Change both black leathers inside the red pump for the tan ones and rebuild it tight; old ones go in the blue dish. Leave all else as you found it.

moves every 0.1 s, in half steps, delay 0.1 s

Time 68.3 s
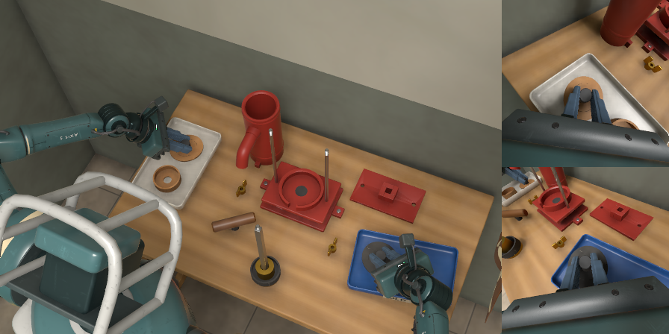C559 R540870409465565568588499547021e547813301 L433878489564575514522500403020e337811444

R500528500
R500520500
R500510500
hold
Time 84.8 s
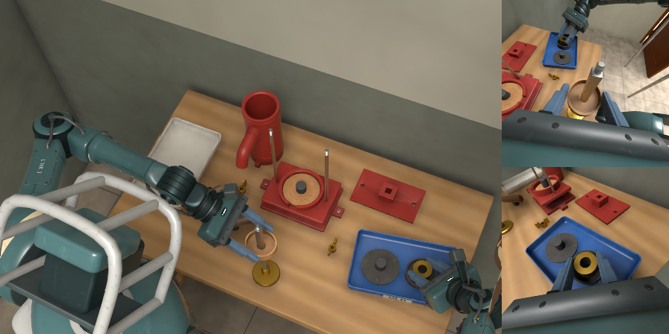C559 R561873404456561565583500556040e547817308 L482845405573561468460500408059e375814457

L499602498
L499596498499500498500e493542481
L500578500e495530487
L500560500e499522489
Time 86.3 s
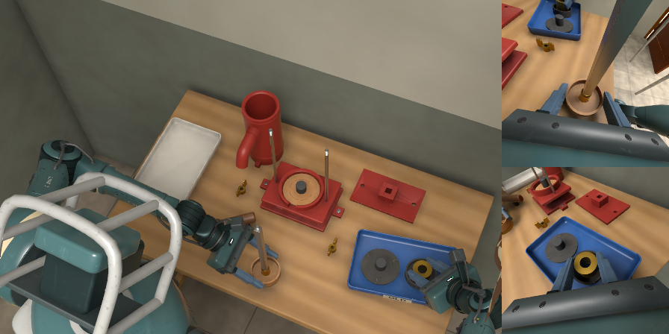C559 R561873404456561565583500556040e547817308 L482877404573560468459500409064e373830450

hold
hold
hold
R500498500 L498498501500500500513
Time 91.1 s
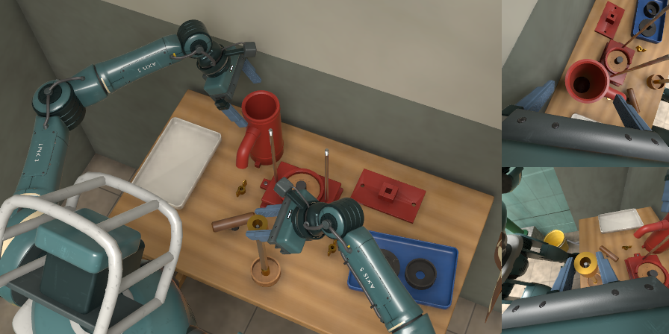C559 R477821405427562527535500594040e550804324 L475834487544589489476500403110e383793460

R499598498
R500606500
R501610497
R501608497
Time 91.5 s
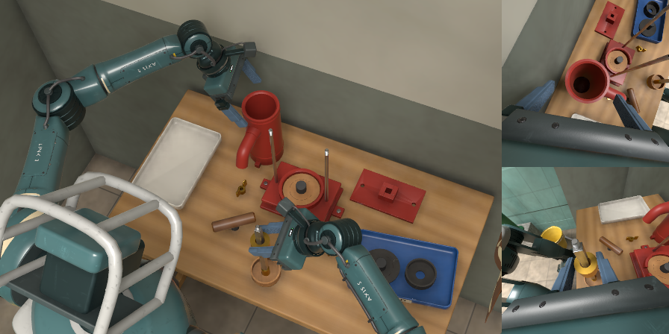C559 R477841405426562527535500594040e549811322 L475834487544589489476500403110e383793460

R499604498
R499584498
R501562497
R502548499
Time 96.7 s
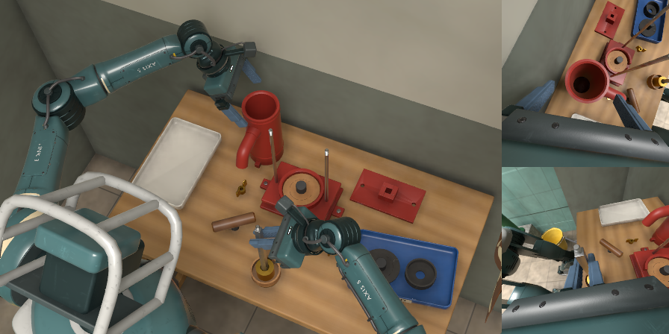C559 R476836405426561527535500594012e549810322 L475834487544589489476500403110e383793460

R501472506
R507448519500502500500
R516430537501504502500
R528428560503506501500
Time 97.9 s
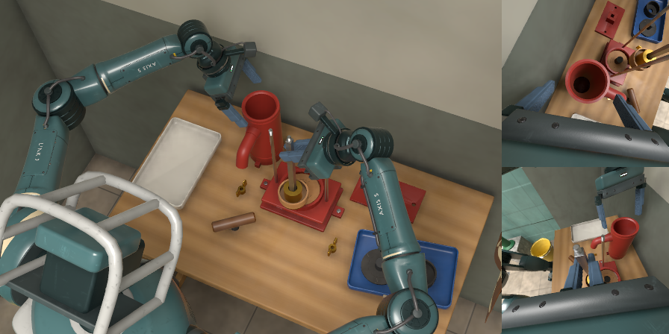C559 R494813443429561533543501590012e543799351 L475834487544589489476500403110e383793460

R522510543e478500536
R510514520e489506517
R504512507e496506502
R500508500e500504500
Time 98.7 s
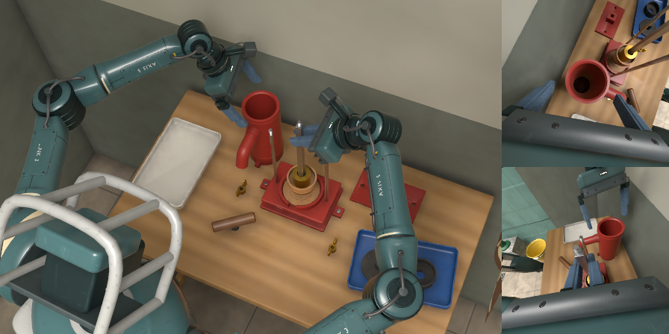C559 R498817452429561534543500590012e538799360 L475834487544589489476500403110e383793460

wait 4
R499494498
hold
hold
hold
R497504499501498502500 L505506497
R495512498 L512514496
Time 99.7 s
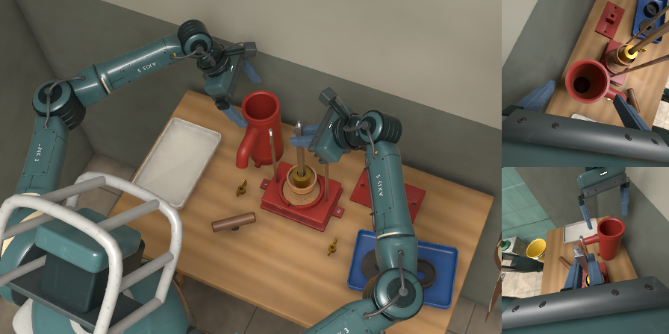C559 R498816452429561534543500590012e538799359 L475834487544589489476500403110e383793460

R495516498500498500500 L521526494
R499510498 L525530492500502500500
L523528493
R502502499 L516520496
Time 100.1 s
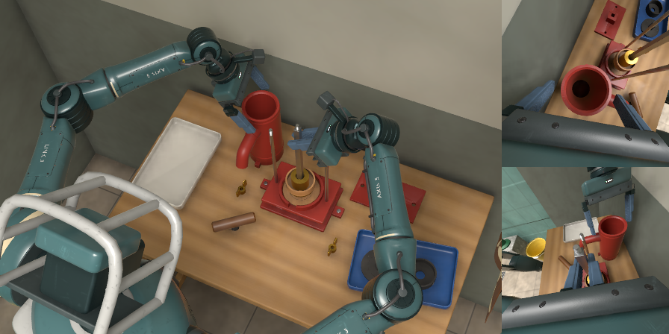C559 R497819452428561533542500591012e538801360 L479839485544589489475500403110e387795460

L508510498
hold
hold
L502504499500500500460
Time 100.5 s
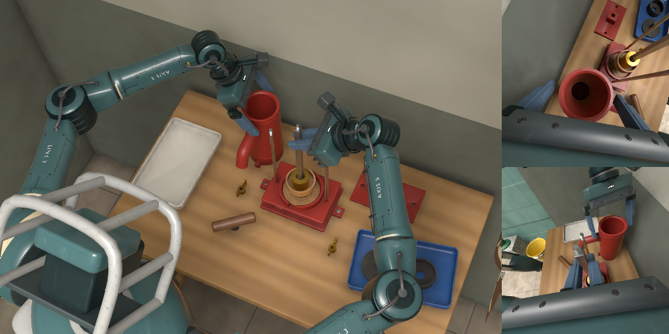C559 R497819452428561533542500591012e538801359 L481841485544589488475500403110e389796460

L502504499500500500460
L500502500502500499460
L496502502502500499460
L497504504501500502460
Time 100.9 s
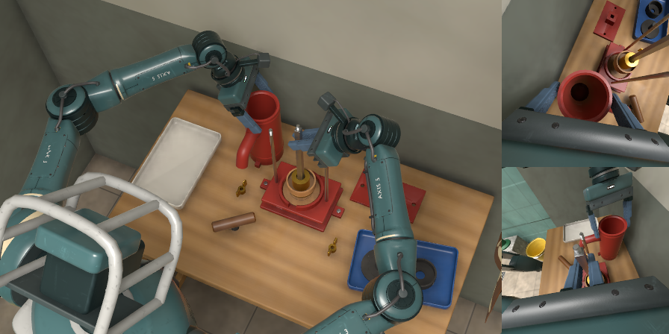C559 R497819452428561533542500591012e538801359 L481841485544589488475500403088e389796460

L497506504501500502460
L496506502501500502490
L496506502501500502490
L496506502501500502490
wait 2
R498504501500500500528 L496496502
L496482502
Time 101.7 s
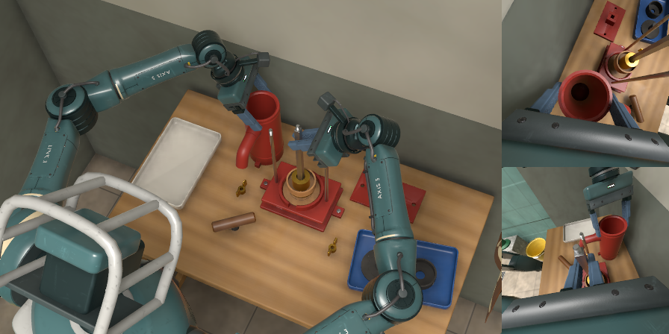C559 R497819452428561533542500591012e538801359 L481841485544589488475500403083e389796460

L496454502
L497422499
L501386488e497444499
R501496497500500500500 L495368482
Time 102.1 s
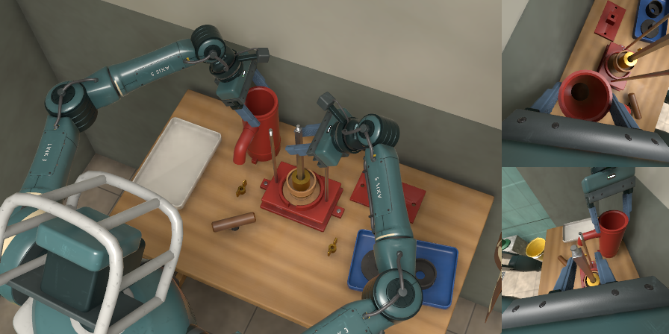C559 R497820452428561533542500591039e538801360 L480835485543590489475500403083e389793460

L492366479
L491374478
R506492495 L491378473
R519482488 L492376475
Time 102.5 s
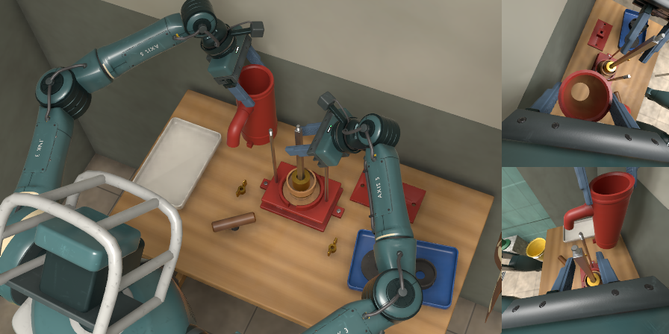C559 R497820452428561533542500591040e538801359 L479810481543590489475500403082e389781459

R541472479495506498500 L492378475
R563470470487514493500 L492378475
R581476461478528489500 L491378473
R592488455470542486500 L491378473
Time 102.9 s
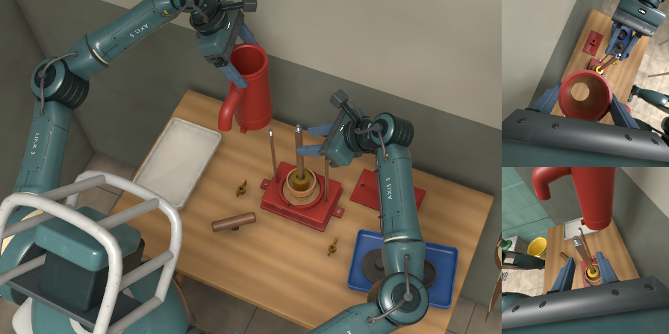C559 R505815448431564534546503589040e540797356 L478787476543590488475500403082e391770456

R592510460467550483500 L494382471
R582532472469554482522 L501392470
R568562488473558482500 L517412467
R555584501477558485500 L535432459
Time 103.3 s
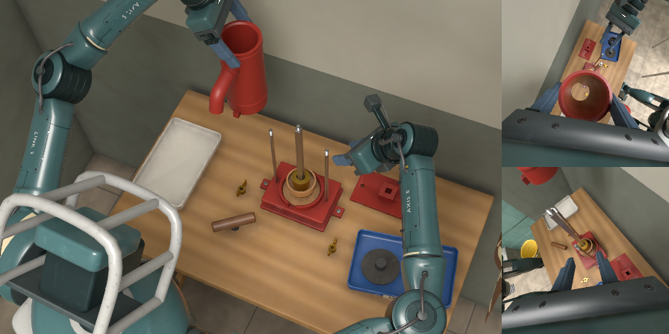C559 R524817441452579538574514565041e546791346 L477764470543589488475499403082e397758451

R545598513482558487500 L561458448
R539598516486558487500 L576476443
R536598518491558487500 L579488444499500498500
R536596518495556487500 L569492451
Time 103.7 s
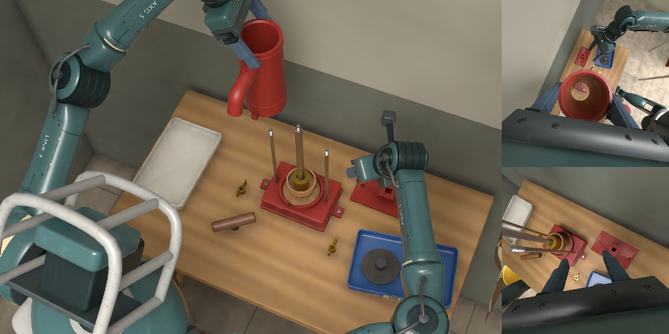C559 R535837443478588542596512526062e546793344 L489756460544589488475500403082e410751442

R536598518500558487500 L551504463
R535596516503558487500 L532520475
R532590515505556488500 L512546487
R530578514508548489500 L500568496
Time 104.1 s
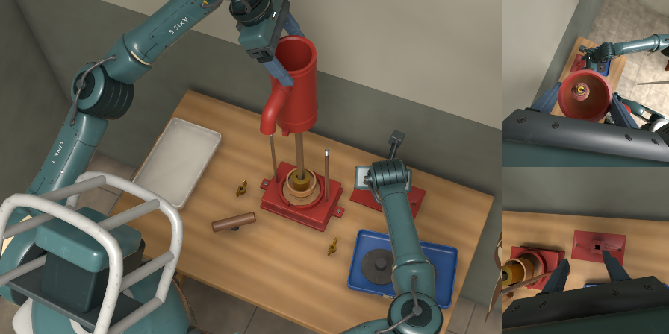C559 R542858447504589544599504484062e545798348 L502758452544589489475500403082e419751437

R522556511508536494500e488520520 L495590498e460550550
R514534506505522497500 L495600498e460556545
R507512501504510498500 L494600496e470554538
L494602496e472554532
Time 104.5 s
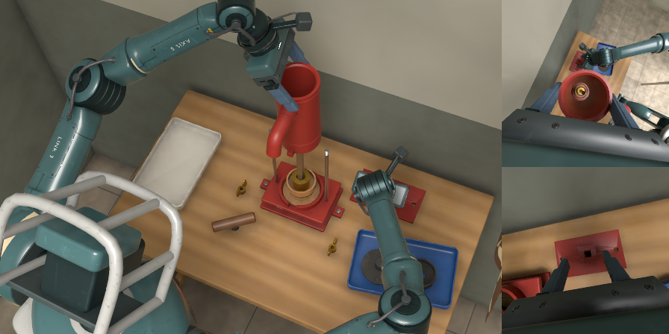C559 R547870449520587545591501459062e542803352 L503778452545589489475501403082e411762447

L494600496e478550527
L495598498e482552523
L495578498e486542516
L495560498e489530510
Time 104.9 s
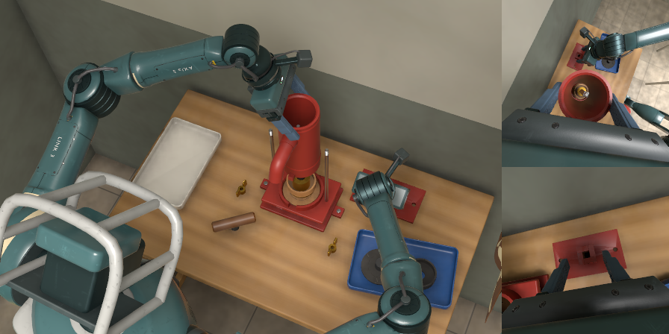C559 R548871449521586546590501457062e542804352 L502802452545589489475501403082e406774454

L496536497e494518505
L496520497e497514504
L496506497e496504502
L497502499e498502501
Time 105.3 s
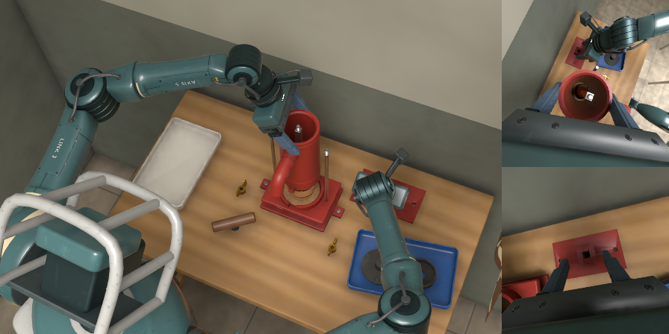C559 R548871449521586546590501457062e542803352 L502813452544589489475501403082e404780456

hold
L497490499497500499500
L496488497496500500500
hold
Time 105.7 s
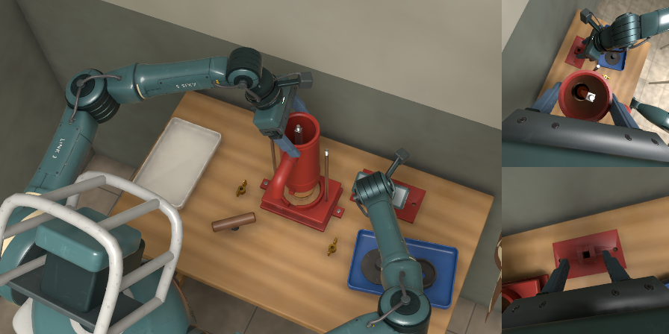C559 R548871449521586546590501457062e542803352 L502815452544589489475500403082e404780456

hold
hold
L497490499
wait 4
L495488496
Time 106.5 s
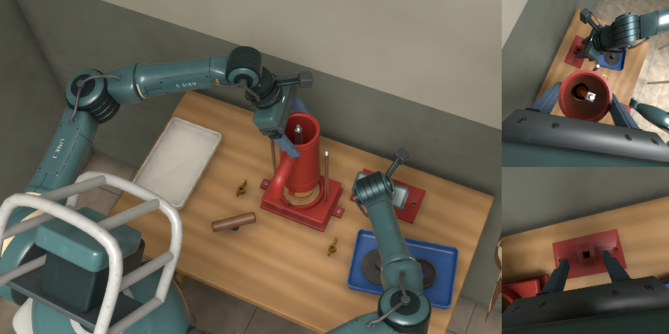C559 R548871449521586546590501457062e542804352 L502815452544589488475499403082e404780456

hold
hold
hold
L498490496497502499500
L498492496497504499500
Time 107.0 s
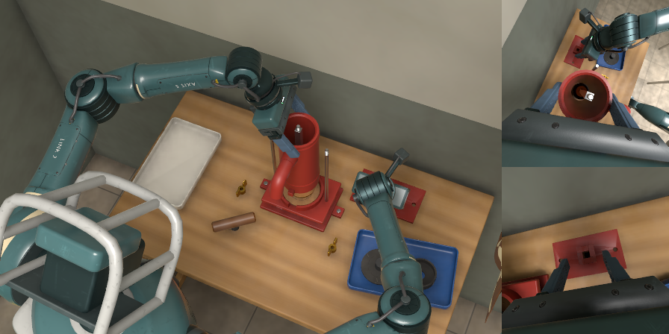C559 R548871449521586546590501457062e542803352 L502815451544589488475499403082e404780456

L497494495497504499500
L497496495499504498500
L497494495499504498500
L496494497498504501500
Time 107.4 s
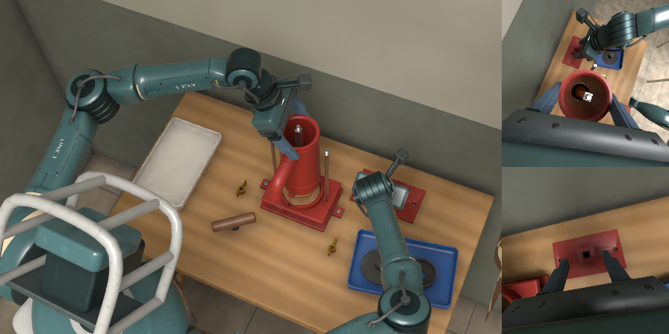C559 R548871449521586546590501457062e542803352 L502815450545589487472500404082e404781456

L496492497
hold
hold
hold
hold
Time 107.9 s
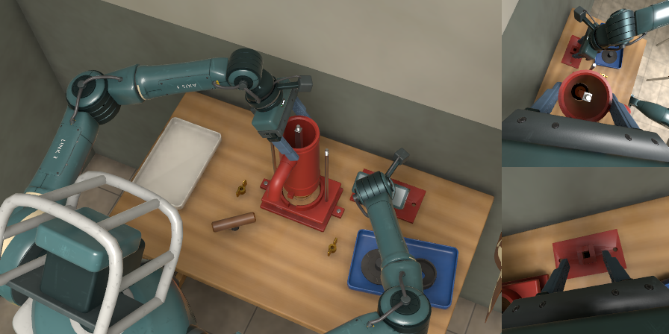C559 R548871449521586546590501457062e542803352 L502816450544589486470499404082e404781456

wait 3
L497492499
hold
L497494499
L497494499
L497496499
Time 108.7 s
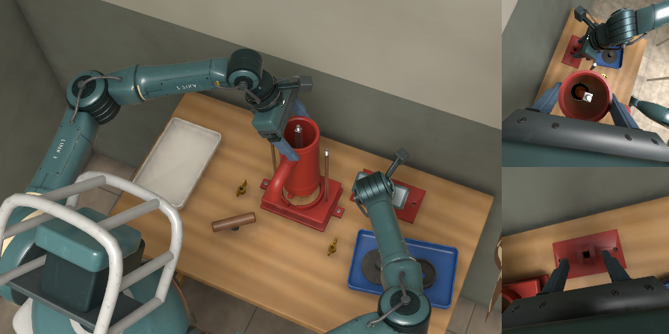C559 R548871449521586546590501457062e542803352 L502817450544589486470499404082e404782456

L497496499
L497496499
hold
hold
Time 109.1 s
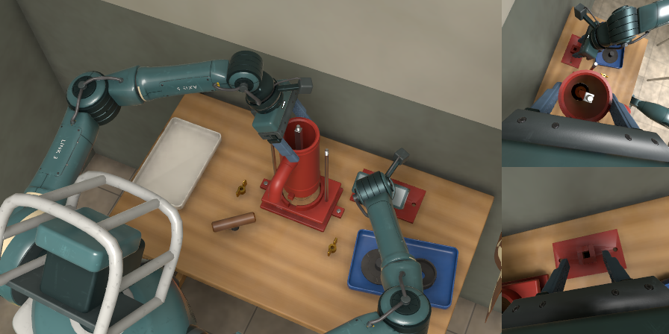C559 R548871449521586546590501457062e542803352 L502818450544589486471499404082e404782456

hold
R503512505 L496494497
R506524512499502498500 L496502497
R507530514 L497508499497500499500
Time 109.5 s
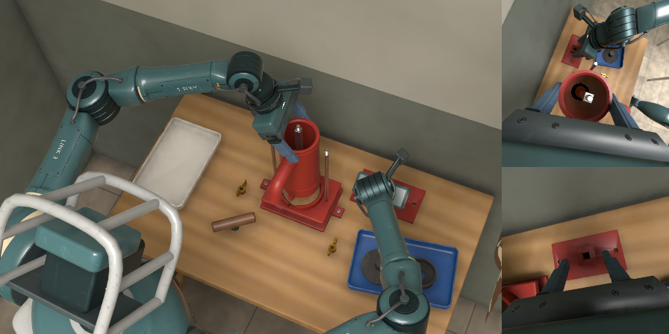C559 R548873450521587546590501457062e542804352 L502818450544589486470499404082e404783456

R509526513500500500460 L497510499
R505516506500500500460 L497508499
R501504502500500500460 L496508497
R497498499500500500460 L497508499
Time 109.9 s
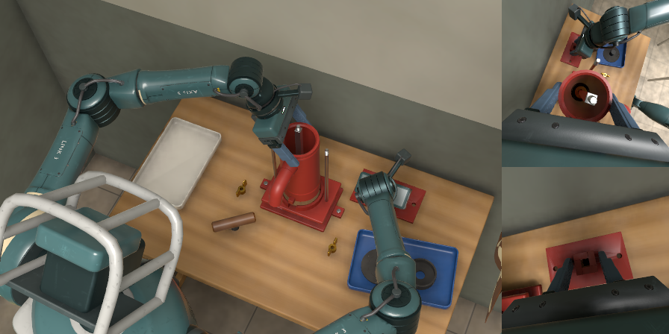C559 R550878453522587545590500457044e539807356 L502823450544589486470499404082e403785457

R499498498500500500460 L497510499499500498500
L497510499
L495508498
L496512497
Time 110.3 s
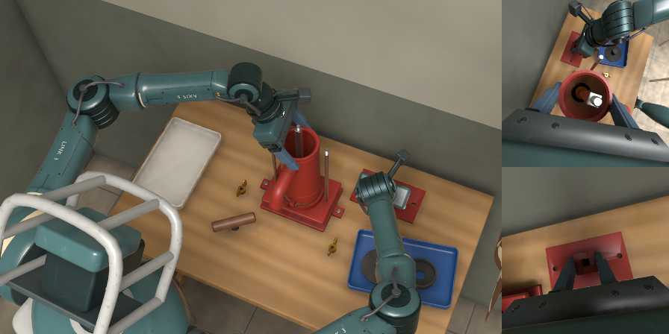C559 R550878453521587545590500457036e539807356 L502826451545588486471500404082e403787457

R498498501 L497520499
L497524499
L497524499
hold
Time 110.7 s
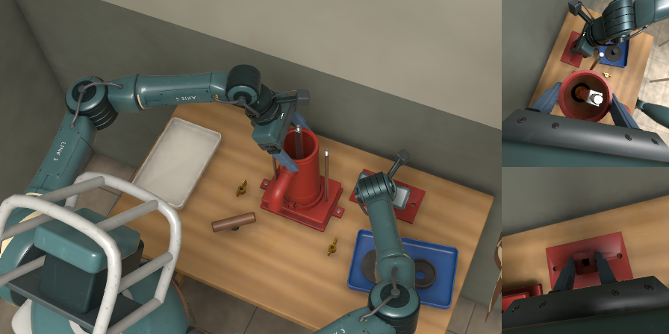C559 R549878452521587545590500457036e539808356 L502827450546588486471500404082e402788457

hold
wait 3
R504498503
hold
hold
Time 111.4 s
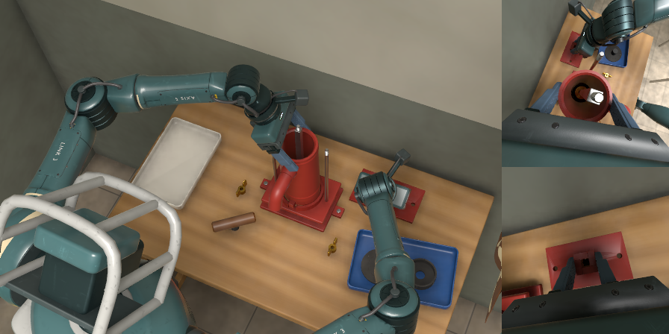C559 R549878453521587545590500457036e539808356 L501827451546587486471500404082e401788457

hold
L502518499
L502510499498498505500
L502502499
L500492500499496503500
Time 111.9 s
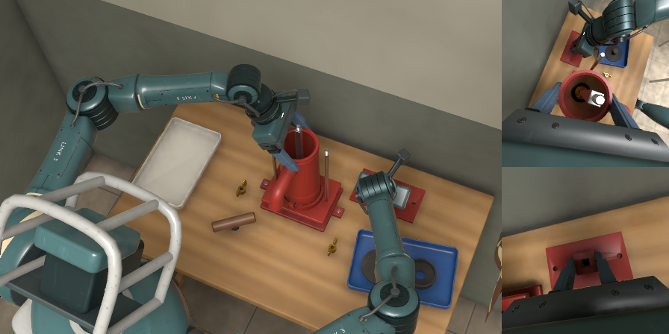C559 R550878453521587545590500457036e538808356 L502827451545588486471500404082e402788457

L498486501498496501500
L498482501498494501500
L498480501
Le497484499
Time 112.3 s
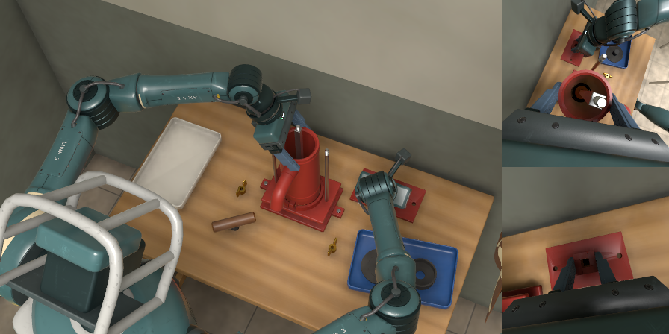C559 R550878453521587545590500457036e539808356 L502827451545588487474499403082e402787457

hold
hold
hold
L498490501
L498494501
